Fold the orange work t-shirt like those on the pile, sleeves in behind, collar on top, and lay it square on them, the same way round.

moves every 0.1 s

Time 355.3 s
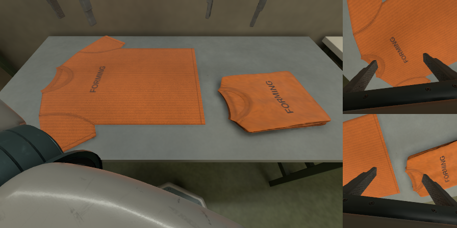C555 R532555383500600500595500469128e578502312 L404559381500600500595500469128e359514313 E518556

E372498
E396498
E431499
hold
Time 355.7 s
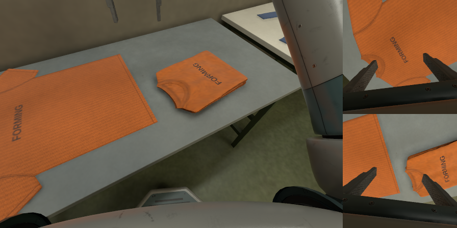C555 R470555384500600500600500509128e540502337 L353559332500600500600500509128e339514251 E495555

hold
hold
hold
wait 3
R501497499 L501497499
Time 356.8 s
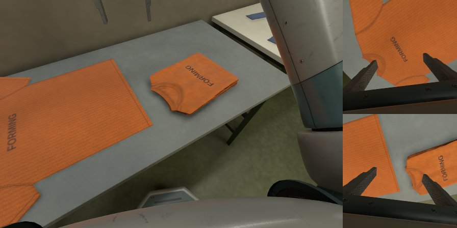C555 R462555382500600500599500514128e535501339 L348559324500600500599500514128e338514243 E492555

R502467499e495473499 L501467499e501471503
R501468499e495473499 L501468499e501471503
R501471499e496475500 L501470499e501471502
R501472499e496475500 L501471499e501472502
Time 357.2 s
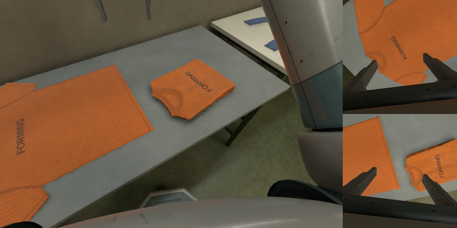C555 R462554382500600500599500514128e534502339 L348558324501600500599500514128e339515243 E492555

R502472499e496475500 L501471499e501472502
R502473499e496476500 L502473499e500473502
R502475499e497477501 L502474499e500474502
R501480499e498479502 L502479499e499476501
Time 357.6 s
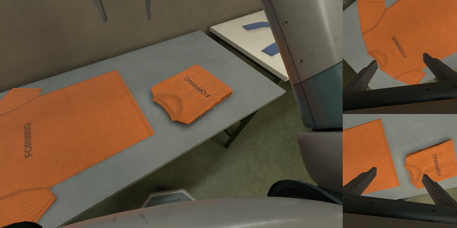C555 R462554382500600500599500514128e534501339 L348558324500600500599500514128e339514243 E492555

R501487499 L501487499
hold
hold
hold
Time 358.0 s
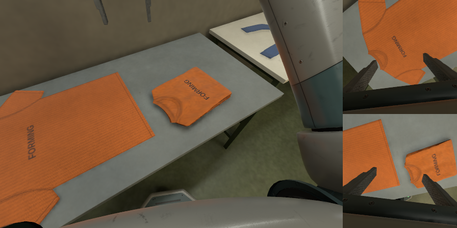C555 R462556382500600500599500514128e535502339 L348560324500600500599500514128e338515243 E492555

hold
hold
B500502502
B499510512
B497522528
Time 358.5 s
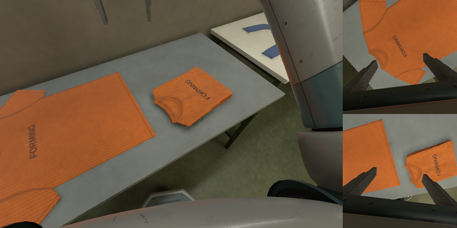C555 R462555382500600500599500514128e533502338 L348559324500600500599500514128e337514242 E492555

B495535544
B493545555
B491551563
B490553567
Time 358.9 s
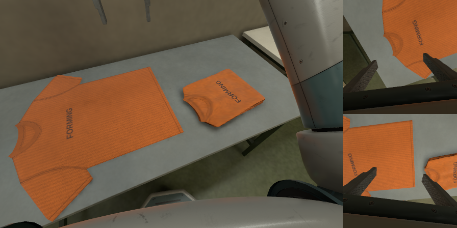C555 R461555382500600500599500514128e528501338 L348559324500600500599500514128e334515237 E492555

B491552566
B492547560
B493539550
B495528536
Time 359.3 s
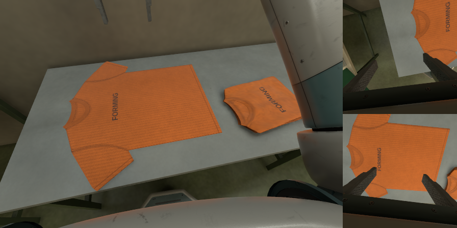C555 R463555382501600500599499514128e533501339 L349560324501600500599499514128e338514240 E492555

B498516520
hold
hold
hold
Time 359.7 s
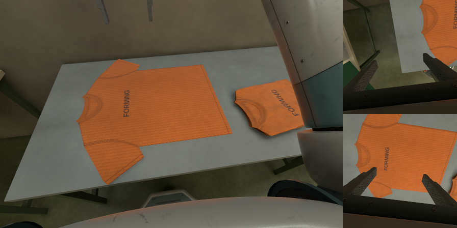C555 R463555383500600500599500514128e536502339 L349559325500600500599500514128e339514243 E492555

hold
hold
hold
hold
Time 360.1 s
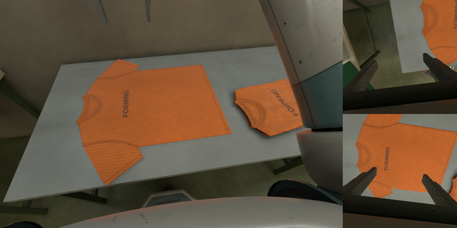C555 R462555382500600500599500514128e535502339 L348559324501600500599499514128e338515243 E492555

hold
hold
hold
hold
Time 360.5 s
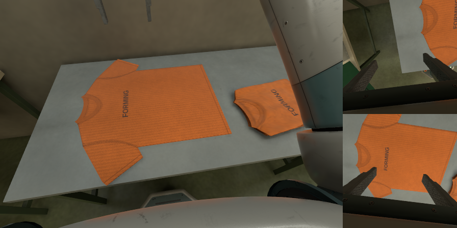C555 R462555382500600500599500514128e535502339 L348559324500600500599500514128e338514243 E492555

hold
R504500498500501500500 L503500499500501500500
R508501497500502500500 L506501499500502500500
R515502496500504500500 L510503500500504500500
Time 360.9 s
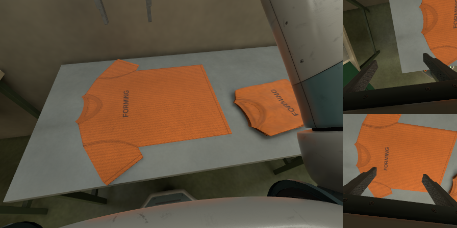C555 R463556382500600500599500513128e536502339 L349560324501600500599499513128e338515243 E492555

R520504494500506500495 L513505500500506500495
R527506492500508500500 L518509500500508500500
R533509490500510500493 L522512501500510500497
R540512488500512501500 L526516501500512500500
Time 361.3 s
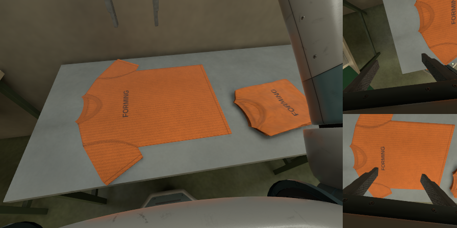C555 R470558380501600500600499505119e546501340 L354563325500600500600500505120e338515244 E492555

R546516486500515501496 L530520502500515500495
R551519485500517500500e555500500 L533523502500517500500
R555522483499519500495e555501498 L536526502501519500495
R556525483499520500500e556503496 L536529502501520500500
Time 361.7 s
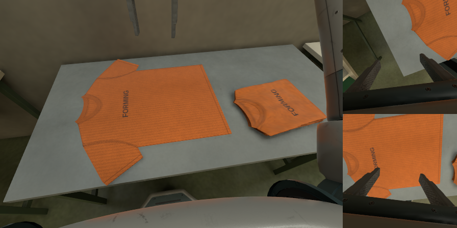C555 R486564375500600501599500486110e565500341 L364571326500600500599500486110e338516246 E492555

R556527483499521500495e555506494 L536531501500521500495e500509515
R554529483499521500500e552508493 L535531502500521499500
R552531484499521500495 L534532502500521499496
R550533484499521500500 L532533502500521499500
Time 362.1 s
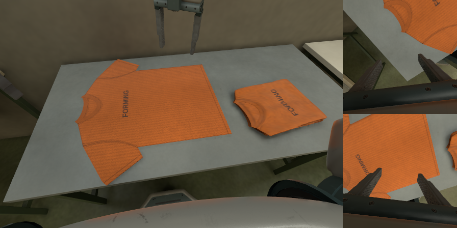C555 R505574370500600500592500462100e584502338 L375582327500600500592500462101e338519251 E492555

R548534485499521500496 L531533501500521500495
R546535485500521500500 L530534501500521500500
R545536486500521500495e538514490 L528534502501521500495
R542537486500520500500e535515490 L526535502501521499500
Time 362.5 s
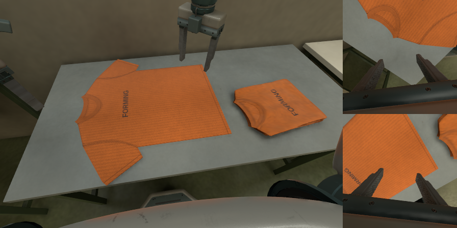C555 R520587366500600500580500440091e599507335 L385594328499600499580500440091e339521257 E492555

R540538486499520500495e533516490 L525535501500521499496
R538539486499521500500 L524536501500521499500
R536540488500521500495 L523537501500521500495
R534541488500521500500 L521537502501521500500e507509523
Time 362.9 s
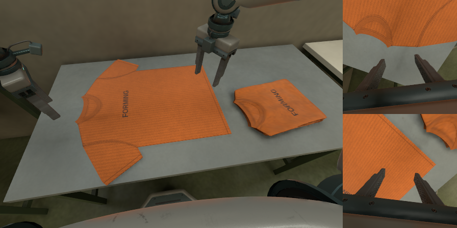C555 R533600362500600500563500422081e611513331 L393607329500600499562500422082e341524264 E492555

R532542488500521500496 L519537501501521500495e507508522
R530542489500521500500 L517537501501520499500e506512520
R528542489500521500495 L516538501500520499495e504522520
R526543489500520500500 L515539501500520499500e504526520
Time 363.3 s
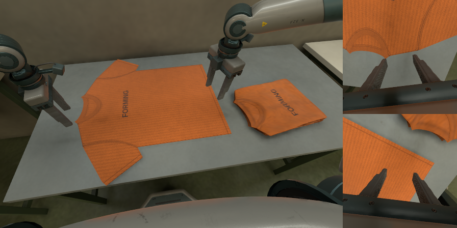C555 R543615358500600500541500409072e619520328 L399619329500600500542500409072e342528271 E492555

R523544490500520500496 L513539501500520500497e505523520
R520544491500519500500 L511537501501519500500
R517542493500516500500e511534499 L510535500501516500497
R514538494500510500500e510533499 L508531500501511500500
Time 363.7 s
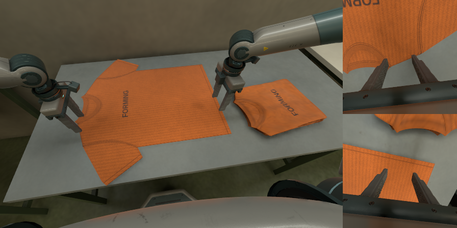C555 R551630355500600500520500402068e624529327 L403633330500600500520500402066e344535277 E492555

R511534495500505500496 L506527500
R508528496 L504522500
R506523496 L503518499
R504516497 L502512499
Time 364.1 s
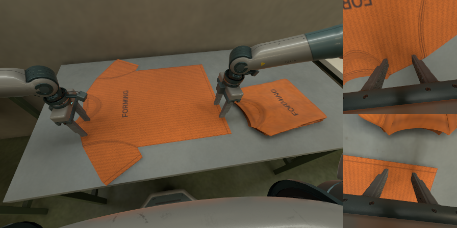C555 R554641354500600500516500401064e626537326 L405641330500600500515500401066e345539280 E492555

R503510498 L502508499
R502505499
hold
hold
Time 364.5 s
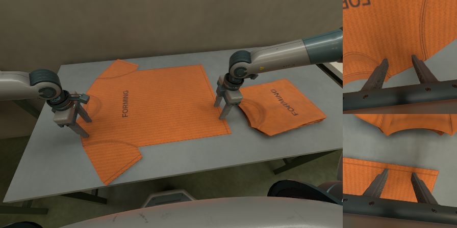C555 R554644354500600500516500401064e626539326 L405644330500600500515500401066e346540281 E492555

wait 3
R500499498
R500498498 L500498499
hold
hold
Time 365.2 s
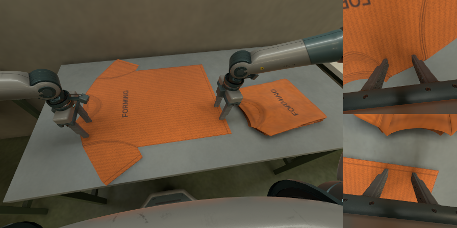C555 R554643354500600500516500401064e626539326 L405643330500600500515500401066e345540281 E492555

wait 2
R500501499 L501500499
R500502499 L501502499
R500503499
R501502499 L500503499
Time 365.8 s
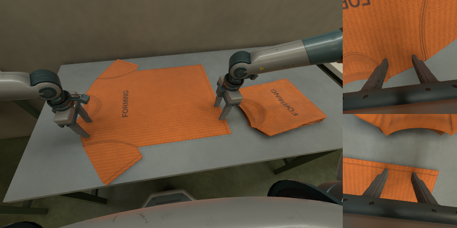C555 R554644354500600500516500401064e626539327 L405644330500600500515500401066e346540281 E492555

R501502499 L500503499
R500502499 L500503499
R500503499 L500502499
R500503499 L500502499
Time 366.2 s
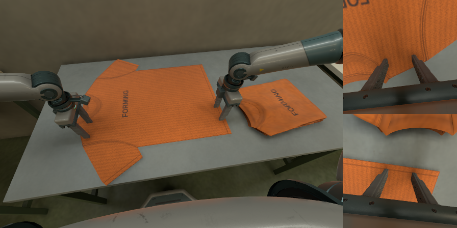C555 R554645354500600500516500401064e626539327 L405645330500600500515500401066e346541282 E492555

R500503499 L500502499
R500502499 L500503499
R500502499 L500503499
R500502499 L500503499500500500497
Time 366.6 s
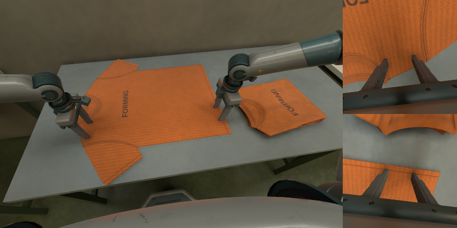C555 R554646354500600500516500401064e626540327 L405646330500600500515500401066e346542282 E492555

R500503499 L500503499500500500508
hold
L500502499
hold
hold
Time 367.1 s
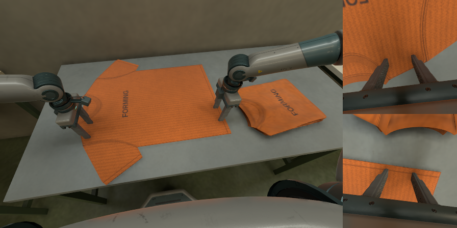C555 R554647354500600500516500401064e626540327 L405646330500600500515500401064e346542282 E492555

R500501499500500500492 L500502499500500500493
hold
hold
hold
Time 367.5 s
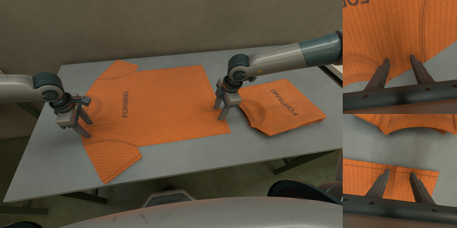C555 R554646354500600500516500401057e626540327 L405646330500600500515500401057e346542282 E492555

R500502499500500500494 L500501499500500500493
hold
R501501499 L500502499
hold
R501501499500500500493 L500502499500500500493
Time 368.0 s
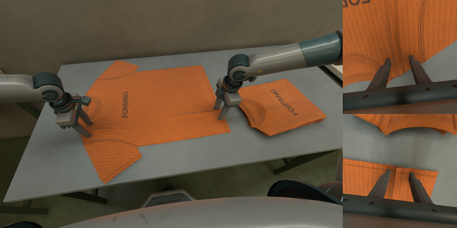C555 R554646354500600500516500401044e626540327 L405646331500600500515500401043e346542282 E492555

hold
R500502499
hold
R500501499500500500493 L500502499500500500494
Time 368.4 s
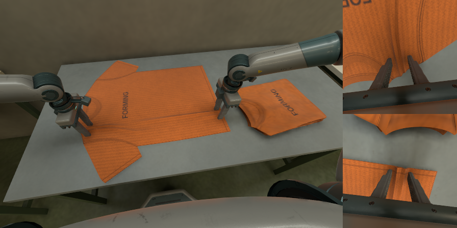C555 R554646354500600500516500401037e626540327 L405646331500600500515500401037e346542282 E492555

hold
R501502499
hold
R501502499500500500494 L500502499500500500493
hold
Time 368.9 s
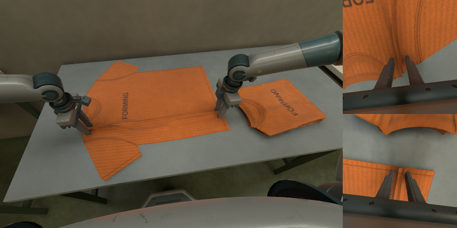C555 R554646354500600500516500401031e626541327 L405646331500600500515500401031e346542282 E492555

hold
R501501499
R501501499500500500493 L500501498500500500494
R500502499
L500502498
hold
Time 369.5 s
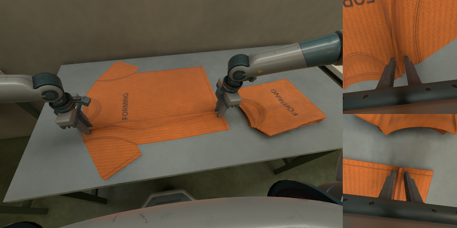C555 R554646354500600500516500401025e626540327 L405646330500600501515501401025e346542282 E492555

R501501499500500500494 L500502499499499500493
hold
R501502499
L500502499500500500500
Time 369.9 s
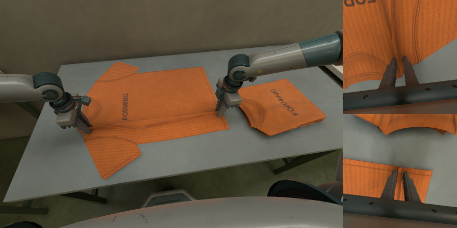C555 R554646354500600500516500401019e626541327 L405646330500600500516500401018e346542282 E492555

R501502499500500500493 L500502499500500500493
hold
hold
hold
R500501499500500500495 L500502498500500500496
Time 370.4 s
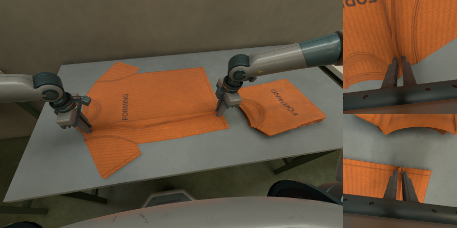C555 R554646354500600500516500401012e626541327 L405646331500600500516500401012e346542282 E492555

hold
R500502499
hold
hold
hold
R501501499
hold
L500503499
R500502499
L500502498
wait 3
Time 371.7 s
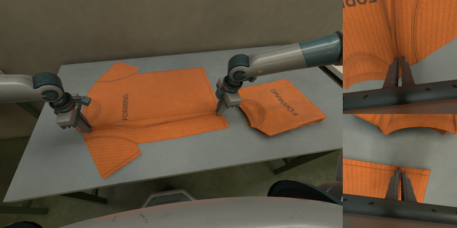C555 R554646354500600500516500401007e626541327 L405646331500600500515500401008e346542282 E492555

hold
R501501499
hold
hold
R500502499
hold
hold
hold
hold
hold
R501501499 L500503499
hold
L500502498
R500502499
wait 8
R501501499
hold
hold
R500502499
hold
hold
hold
hold
hold
R501501499
L500503499
hold
R500502499 L500502498
hold
hold
hold
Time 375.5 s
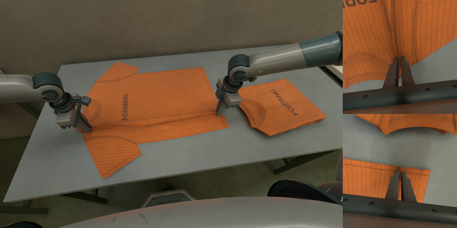C555 R554646354500600500516500401007e626541327 L405646331500600500515500401008e346542282 E492555

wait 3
R501501499
hold
hold
R500502499
hold
hold
R500500500 L499501499
R500498501 L499499501
R500494503 L499495503
R500490505 L499490505
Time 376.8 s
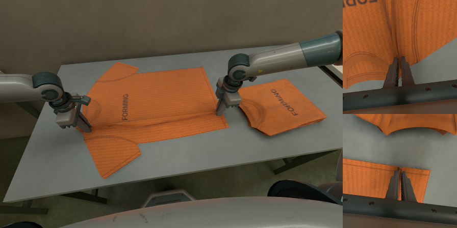C555 R554646354500600500516500401007e626540327 L405646331500600500515500401008e346542282 E492555

R499484508 L498484507
R499480510 L498480509
R498475513 L497476512
R498473516 L497473516
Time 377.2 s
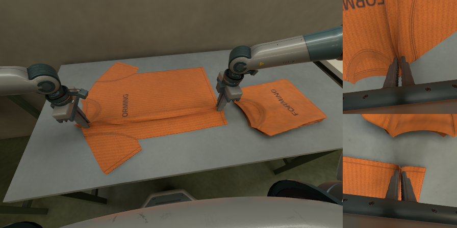C555 R554640357500600500516500401007e626538327 L404640334500600500516500401007e346539282 E492555

R498470519 L497470519500500501500
R498469521e490484505 L496468521
R497468522500501499500 L497468522
R497468523 L497468523e508483509
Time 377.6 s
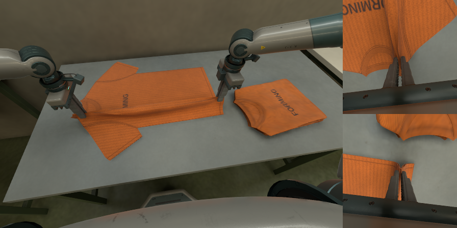C555 R553630365500600500516500401007e624532327 L403630341500600500516500401007e347534283 E492555

R496468523 L497468523e509484510
R497469524 L496468523e509483509
R497469524 L496469524
R497469524 L496469525
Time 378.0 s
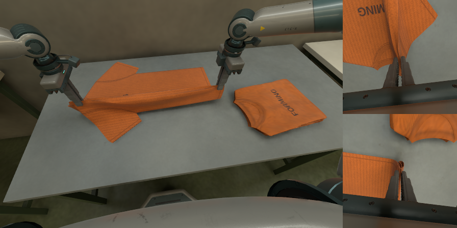C555 R552619373500600500515500401007e621527329 L402619349500600500516500401007e350529286 E492555

R496469525 L496469525
R497469526 L496469525
R497470526 L496470526
R496471527 L496471527
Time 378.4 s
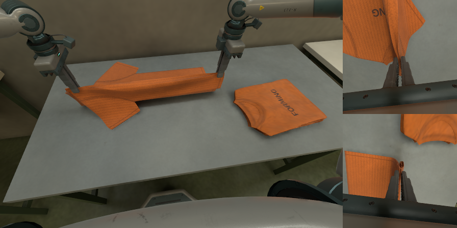C555 R551609382500600500515500401007e617524331 L400609358500600500516500401007e353525289 E492555

R496471527 L496471527
R496472528e478489510 L495472528e517489518
R496472529 L496472529e519488518
R496472529 L495472529
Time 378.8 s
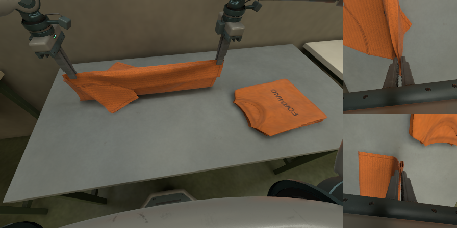C555 R549600392500600500515500401007e610520333 L399600368500600500516500401007e358521294 E492555

R496474528 L496474528
R496476528 L496476527
R497479525 L497479525
R497482522 L497482522
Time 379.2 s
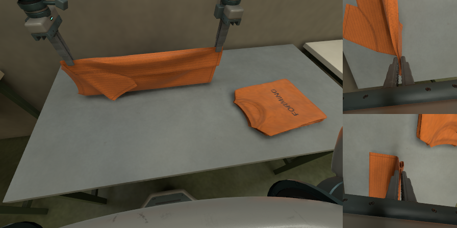C555 R548591402500600500515500401007e603518337 L397592378500600500516500401007e364519299 E492555

R498485517 L497485518
R498488514 L498488514
R499491509 L498491510
R500494506 L499494506
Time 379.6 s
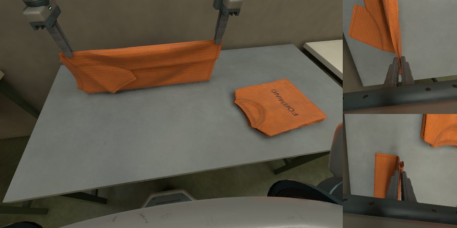C555 R547587407500600500515500401007e598517339 L396587384500600500515500401007e368518303 E492555

R500496503
hold
hold
hold
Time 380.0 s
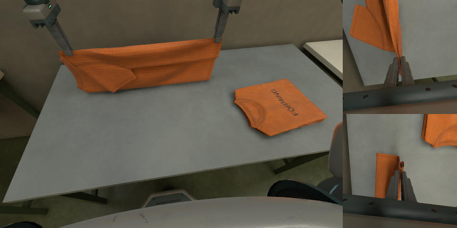C555 R547586408500600500515500401007e597517339 L396587384500600500515500401007e369518303 E492555

hold
hold
hold
hold
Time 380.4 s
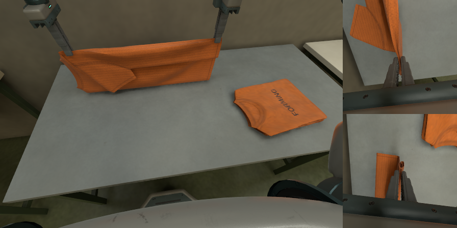C555 R547586408500600500515500401007e597517339 L396587384500600500515500401007e369518303 E492555

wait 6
R501500498 L500500498
R501502497 L500501497
R501505495 L501504495
R501507493 L501506493e500501501
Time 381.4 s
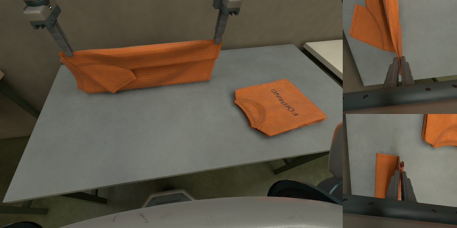C555 R547588407500600500515500401007e598517339 L396588384500600500516500401007e368518303 E492555

R501510490 L501509490
R502511487 L502511487
R503513482 L503512482
R504513478 L503513478
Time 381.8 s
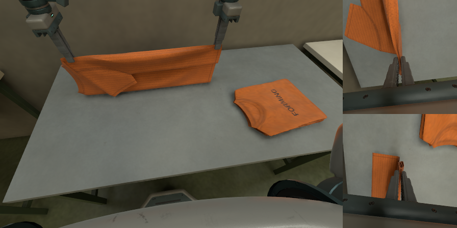C555 R547591404501600500515500401007e601518338 L397591380500600500516500401007e366519301 E492555

R504513474e515502493 L503513474
R505513472e516501492 L504513472
R504514472 L504514471
R505516472 L504516472
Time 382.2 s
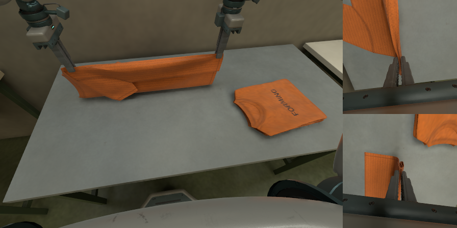C555 R549597394501600500515500401007e608519334 L398597371499600500516500401007e360520295 E492555

R504518474 L504518474
R504519475 L504520475499500500500e491505491
R504520476 L504520476
R504521476 L504520476
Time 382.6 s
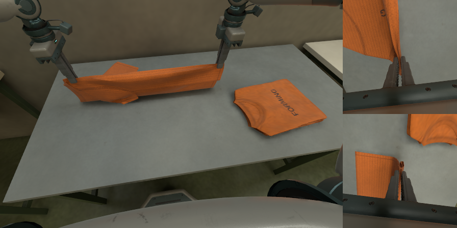C555 R550603387501600501515500401007e613521332 L399603363499600500515500401007e356522291 E492555

R504521475 L503521476
R504522476 L504522476
R503522476501500500500 L503522477501500500500
R503522477503500501500 L504522477503500500500
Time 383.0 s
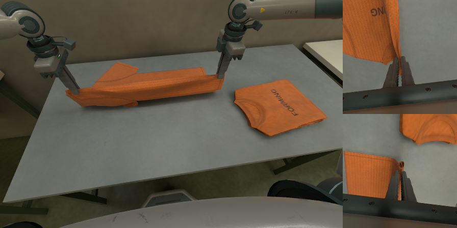C555 R551612378501600501515501401007e618524330 L401612355499600500515501401007e353525288 E492555

R503521477504500501500 L504521477505500500500
R504521476505500501500e514507491 L504521476506500501500
R504521476506500501500 L503521476506500501500
R504521476506500501500 L503521476506500501500
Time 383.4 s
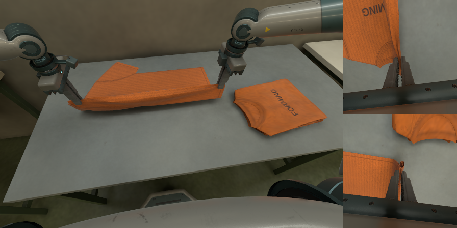C555 R552620371499600508515508401007e623527327 L402620347498600507515507401007e348529283 E492555

R504520475506500501500 L503520475505500501500e490510487
R504519474506500501500 L504518474506500500500e491508486
R504517473506500501500 L504517473506500501500
R505517472506500501500 L504517472506500501500
